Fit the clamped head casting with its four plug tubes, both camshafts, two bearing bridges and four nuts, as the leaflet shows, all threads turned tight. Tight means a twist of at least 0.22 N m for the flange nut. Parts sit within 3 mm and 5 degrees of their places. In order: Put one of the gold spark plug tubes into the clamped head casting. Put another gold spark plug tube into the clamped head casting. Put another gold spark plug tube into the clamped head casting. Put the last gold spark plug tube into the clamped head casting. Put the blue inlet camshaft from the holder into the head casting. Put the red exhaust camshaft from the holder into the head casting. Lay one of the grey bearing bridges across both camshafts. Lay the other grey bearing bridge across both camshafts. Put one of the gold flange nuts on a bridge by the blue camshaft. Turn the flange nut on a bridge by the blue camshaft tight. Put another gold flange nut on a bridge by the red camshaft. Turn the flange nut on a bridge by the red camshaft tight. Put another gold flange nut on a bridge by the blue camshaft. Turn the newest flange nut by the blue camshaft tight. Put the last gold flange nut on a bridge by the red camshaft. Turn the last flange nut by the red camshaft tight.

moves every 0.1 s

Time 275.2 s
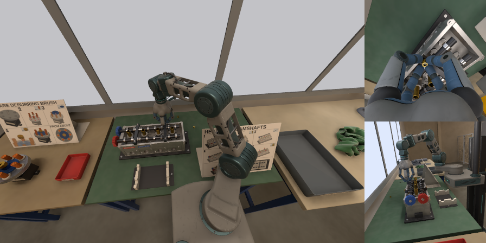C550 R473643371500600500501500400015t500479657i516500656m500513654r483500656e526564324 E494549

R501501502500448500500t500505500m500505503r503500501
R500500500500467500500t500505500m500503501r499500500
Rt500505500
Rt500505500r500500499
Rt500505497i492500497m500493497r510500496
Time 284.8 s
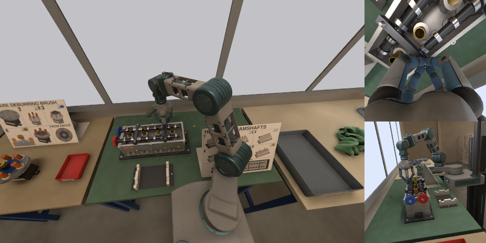C550 R473644371500600501485499599007t500488656i512500657m500514657r487500657e525561324 E494549

R501499501500556500500
R501499501500556500500
R501499501500557501500t500525483m499460467r540501466e502500500
R501499500500557501500i461501468m499462469r541501466
R498500498500556500500t500530481m499468474
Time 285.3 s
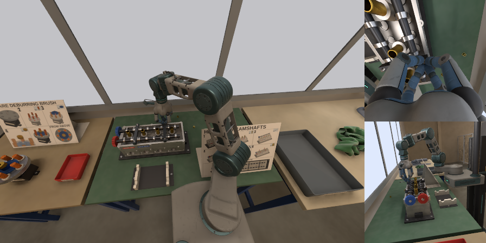C550 R474643371500600500585500553006t500483658i512500657m500508655r489500656e524560324 E494549

R497500499500556500500i462500469m499470477r536500470
R497500500500556500500t500524486i470500478m499477483r529500479
R496500501501556500500t500508496i489500494m500492495r511500494
R496500501501552500500t500499500i501500500m500501500r499500500
R497500502501533500500t500497500i503500500m500503500r497500500e500501500
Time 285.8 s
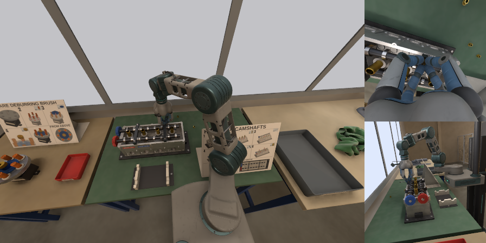C550 R474643371500600500589500455009t500482658i513500657m500510655r486500657e523558323 E494549

Rt500495500i505500500m500504499r497500499
Rt500494500i508500500m500507500r495500499
R498500500500500500500t500498499m500509500r494500499
R499500500i504500500m500509501r495500500
Rm500505502r498500501
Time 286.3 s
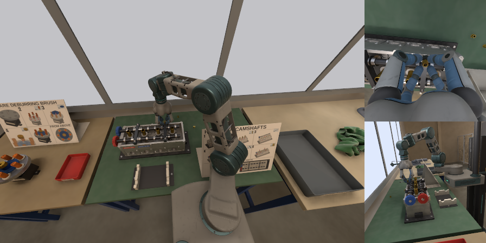C550 R473644371500600500584500445024t500478657i521500657m500521656r479500657e524559323 E494549

R501500500500496500500t500501500m500501501
R501499500500476500500m500499501
R501499500500456500500
R502500500500446500500
R500500500500444500500
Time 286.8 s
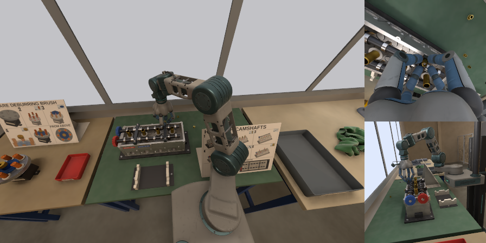C550 R474643371500600500599500487024t500478657i521500657m500522657r478500658e524559323 E494549

R499499500500444500500
R499500500500444500500
R500500500500444500500
R500501500500444500500t500504500i496500500m500495500r505500500e502505502
R501501500500444500500
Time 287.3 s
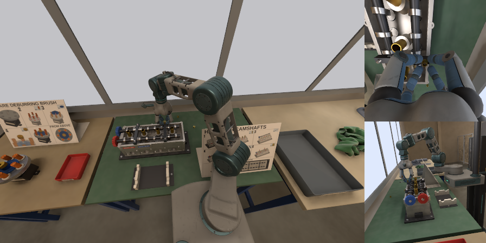C550 R473643371500600501560500580024t500479657i521500657m500521657r478500658e525560324 E494549

R501500500500448500500t500505500i496500500m500495500r505500500
R500500500500468499500t500504500i496500500m500495500r506500500
R499500500500489499500t500505500i496500500m500495500r506500500
Rt500499500i496500500m500495500r506500500
Rt500504498i494500497m500493496r508500496
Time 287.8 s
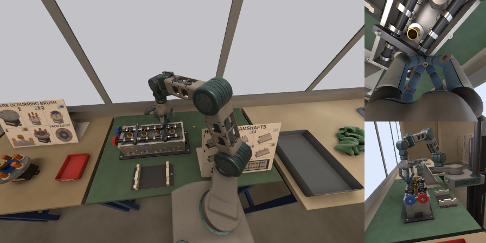C550 R473643371500600500504500600011t500484658i516500658m500515658r486500659e525561324 E494549

R500501500500504500500t500515491i478500486m500477485r523500485
R500501500500523500500t500525484i465500474m500465473r536500472
R500500500500544501500t500527481i461500469m500461468r539500467
R499499500500554501500t500526482m500462469r537500469
R499499501500557500500r536500470
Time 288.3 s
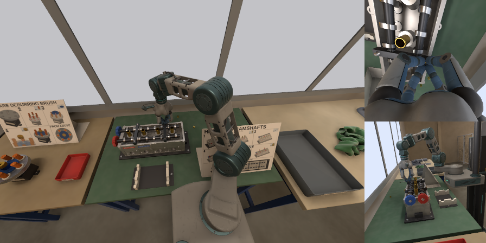C550 R473644371500600500554500584006t500487655i515500657m500513657r489500656e525560324 E494549

R499500502500557500500t500525484
R500500501500557500500t500524484m500463470r538500469e501500500
R499500501500557500500m500465472
R498500501501553500500
R499500503501534500500t500526483r535500471
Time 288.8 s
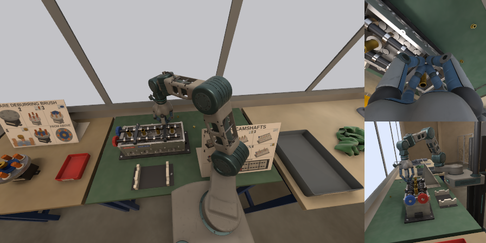C550 R473644370500600500600500497004t500487655i517500658m500511656r492500655e524559324 E494549

R500500505500514501500i458499467m501465471r531499474
R501500505500504501500t500523485m501464471r530499476
R502500506m501464470
Ri457499466m502463470
Rt500515490i469500478m500474480r523500482
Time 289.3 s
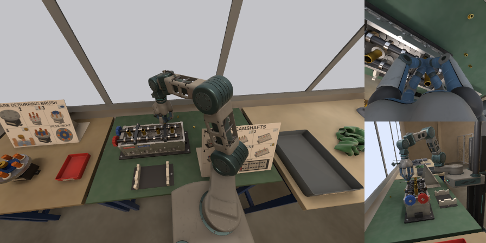C550 R473642371499600501599501486000t500491653i510500654m500508654r495500653e524559323 E494549

R501505503t500502499i495500498m500496497r503500498
R501504503t500489503i512500504m500512503r487500504
Rt500490503i512500503m500511502r485500504
Rr487500504
R500503500i505500501
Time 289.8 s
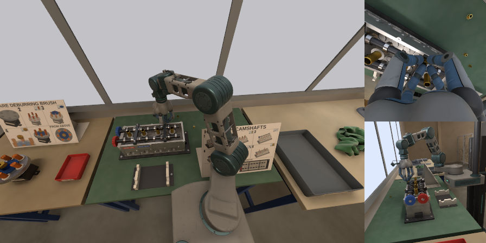C550 R473642371499600500599501485019t500481657i520500657m500519657r488500653e524559323 E494549

Rr491500504
hold
Rt500499500
hold
hold
R501501500500477500500t500499501
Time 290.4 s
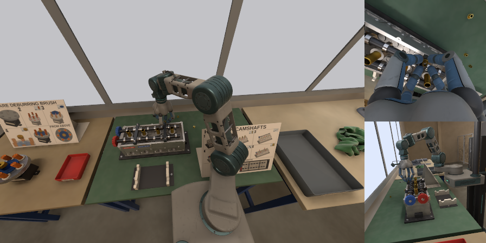C550 R473643371500600500599500485022t500479657i521500657m500521657r479500657e524559323 E494549

R501502500500453500500
R500501500500445500500
R499500500500444500500
R500500500500444500500
R501500500500444500500e503504501
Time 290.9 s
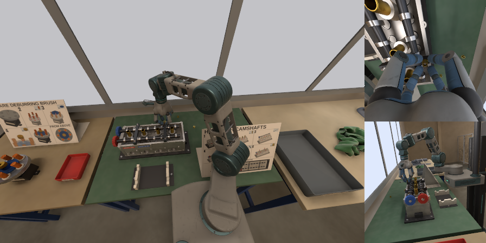C550 R473643371500600500568500573023t500478658i521500657m500521657r479500657e525560323 E494549

R500500500500444500500
R500501500500444500500t500506500i495500500m500496501r504500501
R499501500500445500500
R500500500500449500500t500506500i495500500m500496500r505500500
R501501500500467500500t500506500i495500500m500494500r506500500
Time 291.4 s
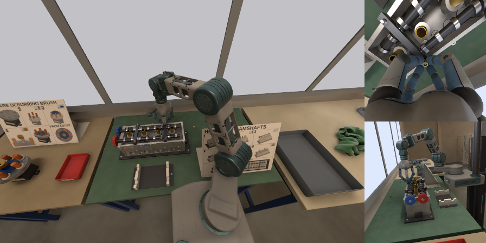C550 R473643371500600500481500598015t500484658i518500658m500518658r482500658e525561324 E494549

Rt500501500i495500500m500494500r506500500
R500501501i495500500m500497500r505500500
Rt500506497i492500496m500491495r508500496
R500501501500504500500t500518490i477500485m500476484r524500484
R500501500500524500500t500528482i464500472m500463472r537500471
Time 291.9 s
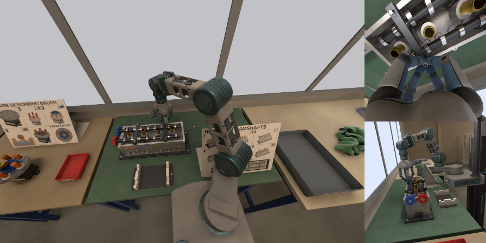C550 R473643371500600500464500593009t500486658i514500658m500514658r487500658e525561324 E494549

R500500500501545500500t500529480i460500467m500460468r539500467
R500500501501554500500m500461469e500501500
R500500501500557500500t500526482r540500467
R501500502500558500500t500525483
R501500502500557500500
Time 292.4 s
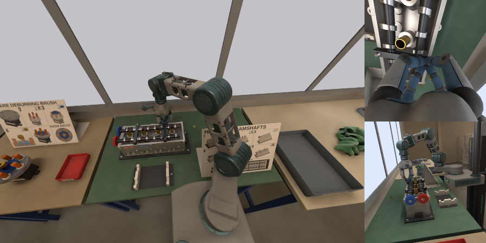C550 R473644371500600500555500584007t500488656i514500657m500515658r489500657e524561324 E494549

R500500502500557501500m500459467r537500470
R501500504500554501500
R504500504500535500500t500521486m500457466r537500469
Rt500514491i464500470m500455464
Rt500518487i468500473m500459467r534500471
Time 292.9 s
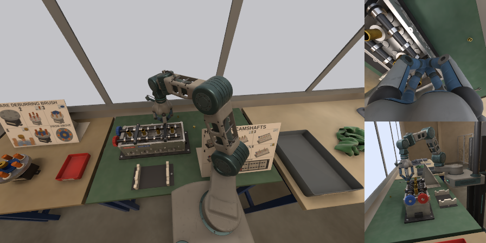C550 R472642371499600501596501528000t500495653i508500654m500510655r492500655e524559324 E494549

Rm500465471
hold
R504504502
R503501502m500465472r535500471
Rt500511492i475500482m500475481r526500480
R503500501t500496500i495500495m500495495r505500494
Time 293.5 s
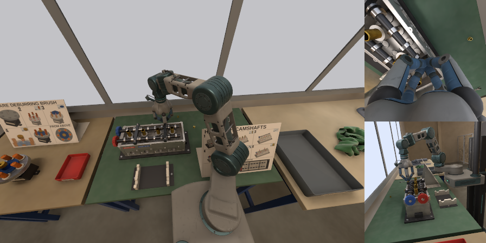C550 R473642371500600500596500527000t500494653i510500655m500510655r490500656e524559323 E494549

R503501501500501500500t500485504i511500502m500511502r489500501
Rt500484505i512500502m500514503r488500502
hold
Rt500494502m500507502
R500499500
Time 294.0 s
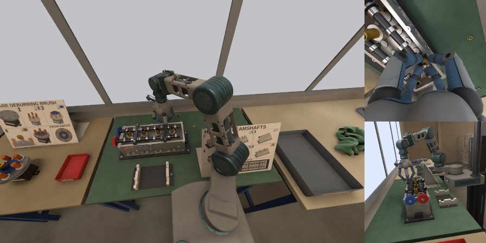C550 R473642371500600500596500527024t500478657i522500657m500521657r478500657e525559323 E494549

Rr499500500
hold
hold
R500489500
R501480500501498500500t500498500i501500500m500502500r498500500
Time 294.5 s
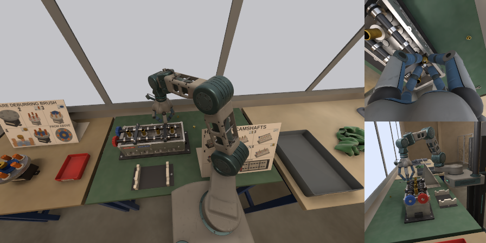C550 R473640371500600500596500527026t500477658i523500657m500523657r477500658e525559322 E494549

R509481501505491502500
R517488502509482504500t500499500r499500500
R525495503512478503500
R528502504513476502500
R533508505513474499500
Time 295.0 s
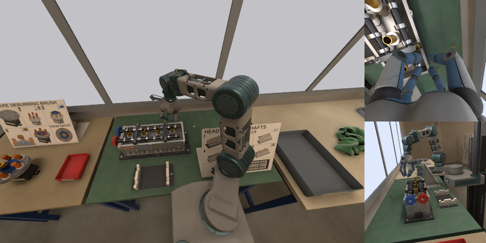C550 R485636373492598518580496560030t500475658i524500657m500524657r476500658e538554314 E494549

R539511506512471496500
R543513507509468493500
R546516508507467490500
R547519509505466488500
R547520509503466487500
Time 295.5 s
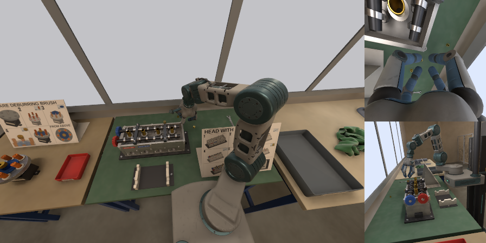C550 R509644378493596527529476593030t500476658i524500657m500525657r476500658e551552307 E494549

R546521509502467487500
R545521509501468488500
R544522509498468488500
R542523509495468489500e510509515
R537523508491471491500
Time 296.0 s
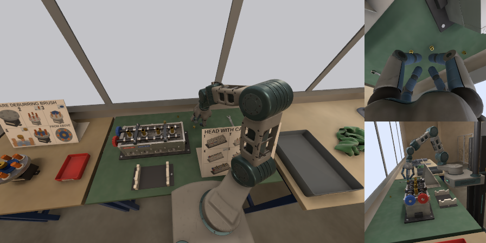C550 R533656383498598521466480592030t500476658i524500657m500525657r476500658e557555312 E494549

R532521506489475494500
R524518506489479496500
R519516505490483498500
R514513503493487499500
R509512502495490499500
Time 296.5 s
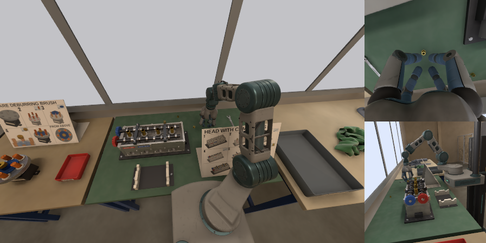C550 R544665385500600503437497577030t500476658i524500657m500525657r476500658e559561324 E494549

R505509502497493499500
R502507501498496500500
R501504500
hold
hold
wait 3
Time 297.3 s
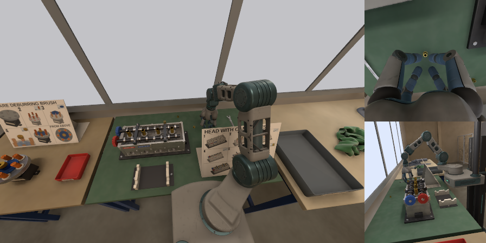C550 R545668386500600500433499574030t500476658i524500657m500525657r476500658e559563327 E494549

R500508501t500501500i499500500m500499500r501500500
R500517502
R500524501
R500526501
R500523500
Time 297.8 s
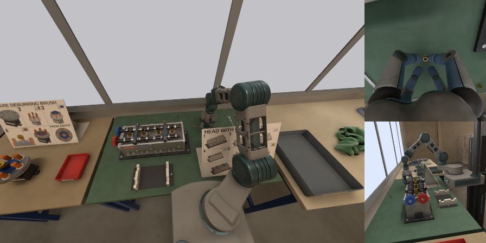C550 R545677386500600500433500574028t500476658i523500657m500524657r476500658e558566332 E494549

R500518500t500501500i499500500m500499500r501500500
R500512500t500504499i495500498m500494498r506500498
R500507500t500501500i499500500m500499500r501500500
R500503500
R499502500500499500500t500504501i497500501m500497501r503500501
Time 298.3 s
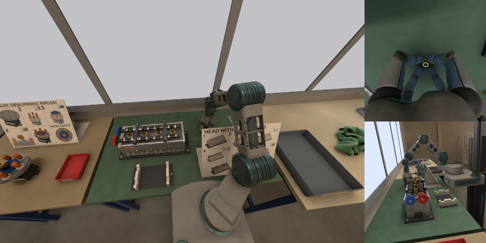C550 R545683386500600500433500574023t500479657i521500657m500521657r479500657e557569335 E494549

hold
R500503501500500500500t500505500i496500500m500496500r504500500
R499503501t500506499i495500500m500495500r505500500
Rt500506499i495500500m500495500r505500500
Rt500506500i495500500m500495500r505500500
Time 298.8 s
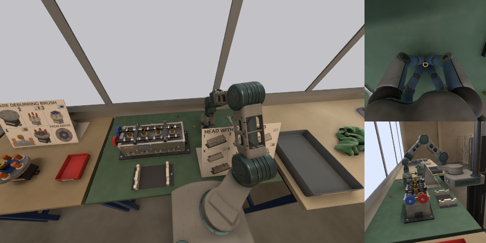C550 R545683386500600500432500574012t500484658i516500657m500516657r485500658e557569335 E494549

Rt500499500i500500499m500501500r505500500
Rt500502499i498500499m500498499r502500499
Rt500505497i492500496m500491496r507500496
Rt500510495i486500493m500486493r511500493
Rt500511494i483500491m500483491r515500491
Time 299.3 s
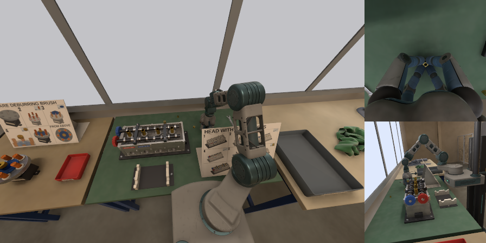C550 R545683386500600500432500574010t500485657i515500657m500515657r487500657e557569335 E494549

Ri484500492r514500493
Rt500510495m500485492r513500493
hold
hold
R500491500
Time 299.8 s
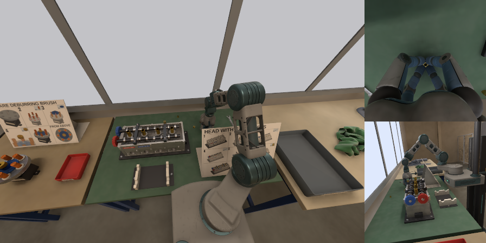C550 R545683386500600500432500574009t500486657i514500657m500514657r488500657e557569335 E494549

R499480500500498500500
R496473500504489499500
R491473500509479498500
R487475500511474498500
R485477499511473497500
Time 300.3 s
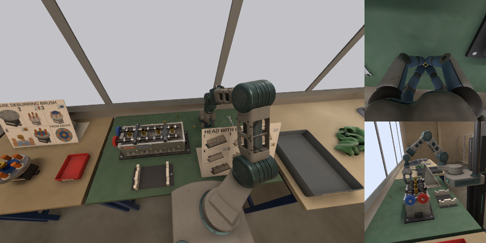C550 R541670387500599511415494553009t500486657i514500657m500514657r488500657e558562324 E494549

R483479498511472496500
R480479496511470495500
R477477494510468493500
R475476492508467492500
R471476489505464492500m501484492
